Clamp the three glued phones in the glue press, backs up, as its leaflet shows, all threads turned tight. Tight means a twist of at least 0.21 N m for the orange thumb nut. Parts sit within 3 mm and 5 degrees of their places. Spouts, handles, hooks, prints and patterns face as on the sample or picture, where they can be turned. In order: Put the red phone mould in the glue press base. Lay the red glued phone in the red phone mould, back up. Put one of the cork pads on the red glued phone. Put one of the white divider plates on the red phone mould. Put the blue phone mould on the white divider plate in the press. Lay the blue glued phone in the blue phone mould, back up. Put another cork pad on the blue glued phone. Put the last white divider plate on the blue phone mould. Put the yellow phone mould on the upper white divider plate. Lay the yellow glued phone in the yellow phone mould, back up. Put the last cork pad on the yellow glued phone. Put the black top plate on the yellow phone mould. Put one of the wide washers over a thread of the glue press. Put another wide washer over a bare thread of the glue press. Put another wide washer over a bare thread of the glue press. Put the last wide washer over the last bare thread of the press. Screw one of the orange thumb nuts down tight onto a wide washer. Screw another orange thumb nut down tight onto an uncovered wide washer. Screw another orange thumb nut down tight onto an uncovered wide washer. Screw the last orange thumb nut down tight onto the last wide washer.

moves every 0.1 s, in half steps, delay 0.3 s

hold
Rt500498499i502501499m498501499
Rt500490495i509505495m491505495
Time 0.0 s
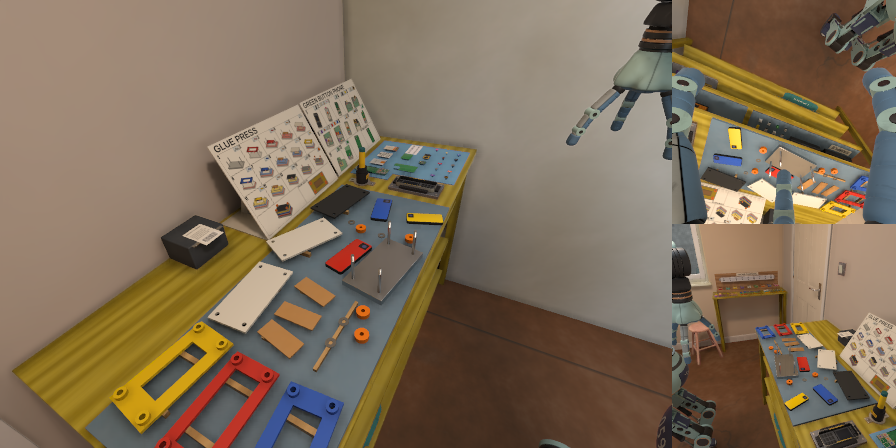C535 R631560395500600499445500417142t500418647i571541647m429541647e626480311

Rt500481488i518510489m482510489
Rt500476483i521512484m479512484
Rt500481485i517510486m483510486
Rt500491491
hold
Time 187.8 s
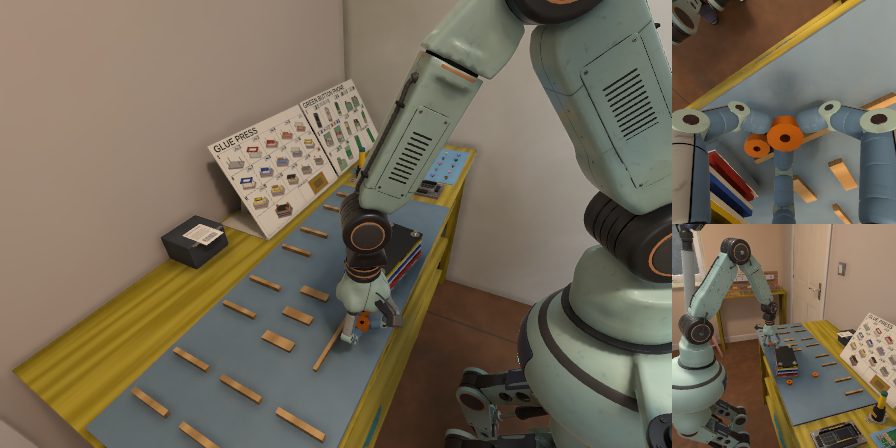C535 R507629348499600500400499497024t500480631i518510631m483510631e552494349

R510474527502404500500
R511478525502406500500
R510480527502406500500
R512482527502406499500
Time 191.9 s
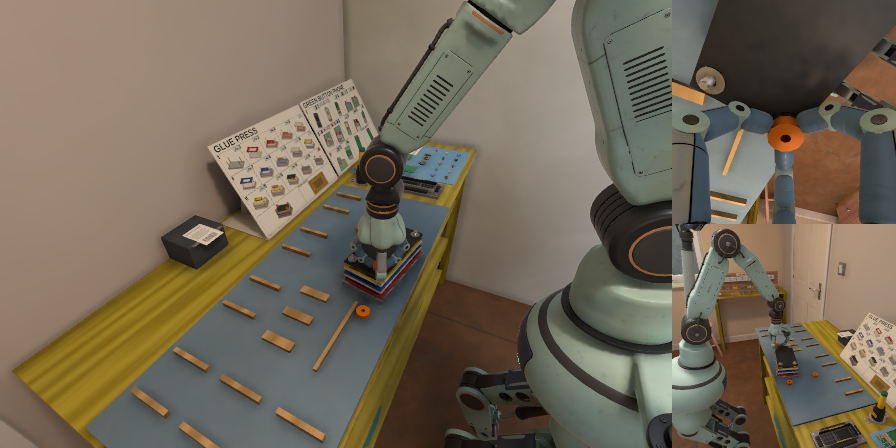C535 R518618374500600500583500444024t500481631i518510632m483510631e567486357

R500502500500592500500
R500502498500604500500
R500500498498608500500t500504498i491498496
R500500498498608500500
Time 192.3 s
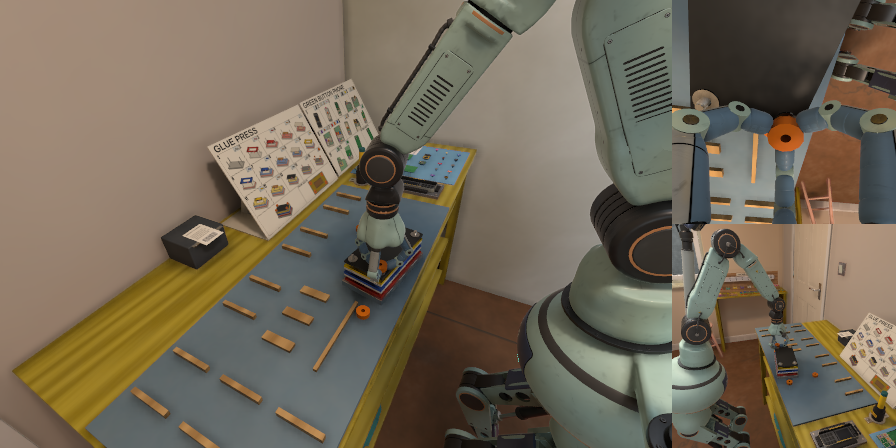C535 R518618374500600500557500418024t500481631i518510632m483510631e567486357

R500502500500608500500
R499502498500606500500
R499500498500606500500
R498500500500608500500
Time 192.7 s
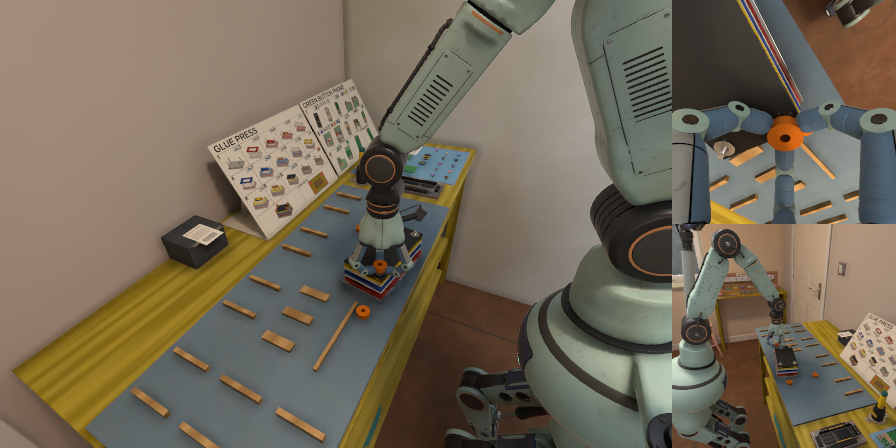C535 R518618374500600500480500402024t500480631i518510632m484510631e567486357

R498502500500608500500
R498502500500608502500
R498500500500608502500
R496500499498610500500
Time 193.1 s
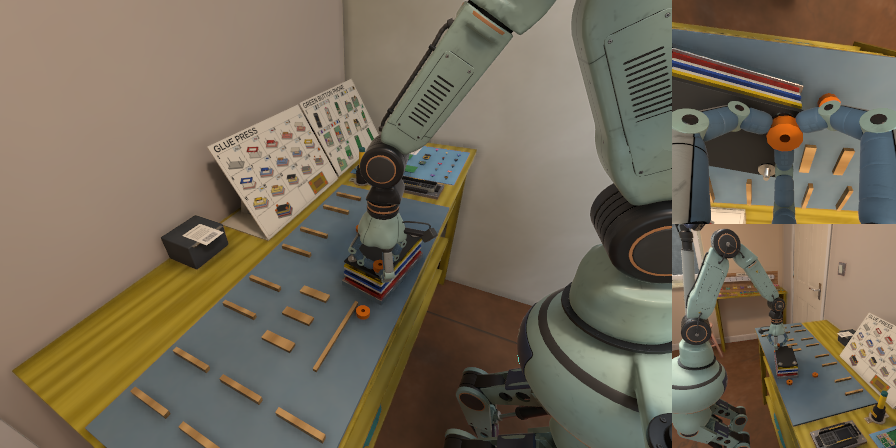C535 R518618374500600500415500447024t500480631i518510632m483510631e567486357

R496502499498608500500
R498502500500608500500
R498500501500608500500
R498500501500608502500
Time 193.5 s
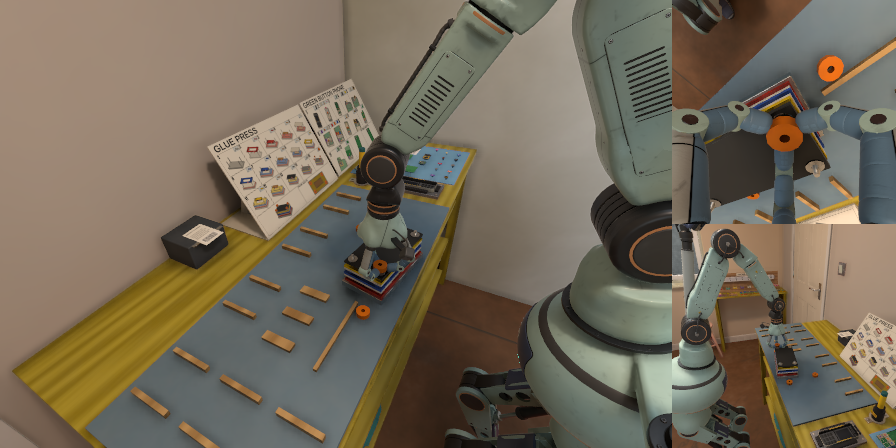C535 R518618373500600500403500525024t500480631i518510631m483510631e567486357

R498502501500608502500
R498502501498608500500
R498500501498608500500
R498500501500606500500
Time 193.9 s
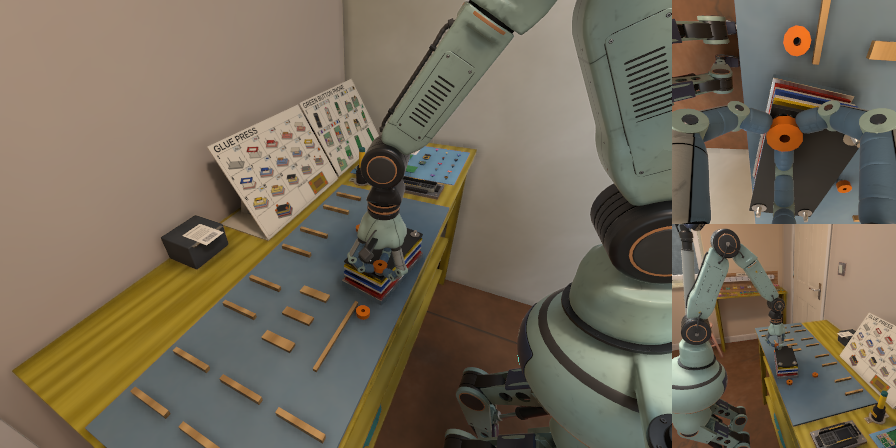C535 R518618373500600500460500592024t500480631i518510632m483510631e567486357

R498502501500606500500
R498502501500608500500
R500500502500608502500
R500500502500608502500
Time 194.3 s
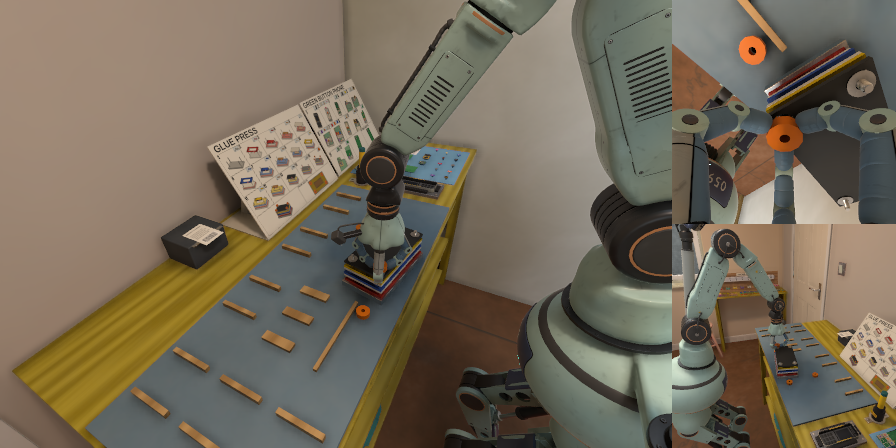C535 R518618373500600500530500596024t500480631i517510632m483510631e567486357

R500502502498608500500
R500502502498608500500
R500502500500600500500
R500502500500564500500
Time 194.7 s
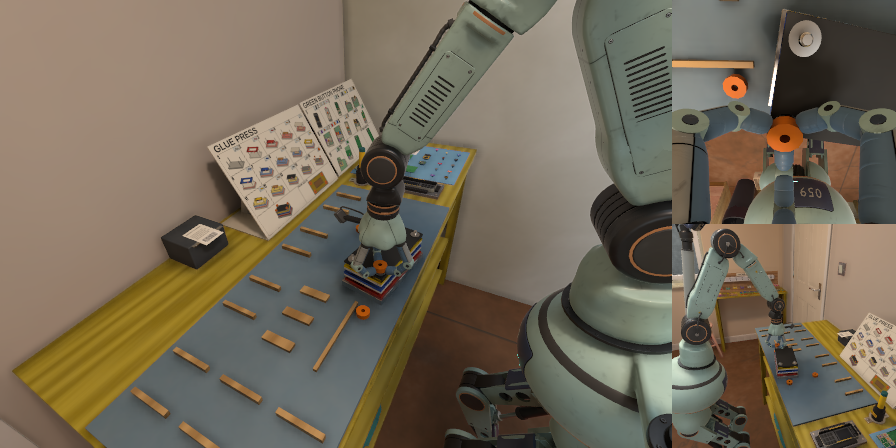C535 R518618373500600500590500544024t500480631i517510632m483510631e567486357

hold
hold
R500500500500500500500
hold
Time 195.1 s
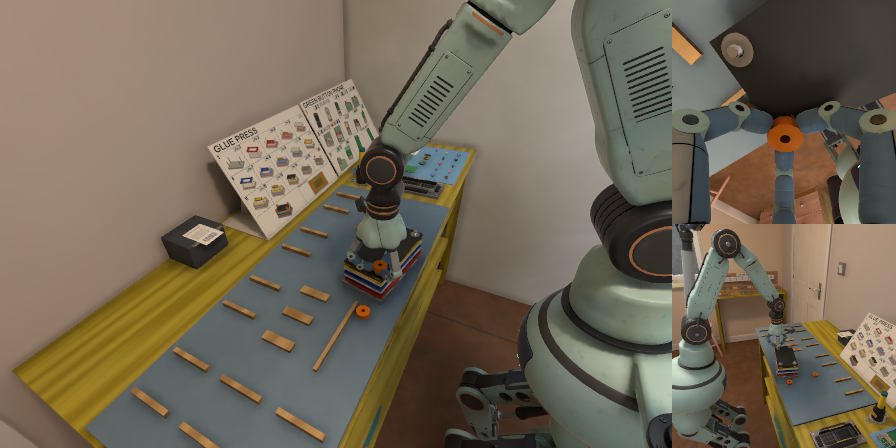C535 R518619374500600500599500488024t500481631i517510632m483510631e567486357

Rt500503498i493499497m506496497
R500502500500496500500t500501499i498500499m502499499
R500502500500492500500t500499500i501500500m499501500
R500500500500480500500t500497500i503501500m498502500
R500500500500464500500t500496500i503501500m497502500
R500502500500434500500i502501500
